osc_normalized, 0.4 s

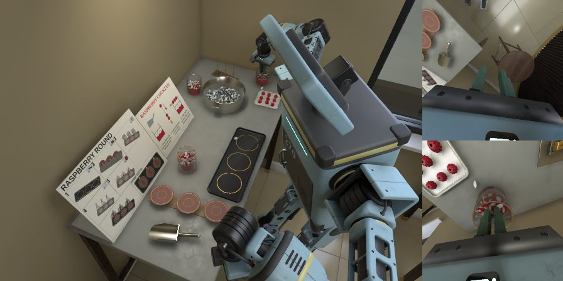R -68 -775 940, -13 -10 -99, 66 -75 -1, 8. L 415 332 1182, 0 0 -100, -1 100 0, 27. Base. Camera 529 609 1970, -15 -66 -74, -98 20 1

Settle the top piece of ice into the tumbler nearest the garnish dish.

[0.000, 0.000, -0.002, 0.000, 0.000, 0.000, 0.87, 0.000, 0.000, 0.000, 0.000, 0.000, 0.000, 0.50, 0.000, 0.000, 0.000]
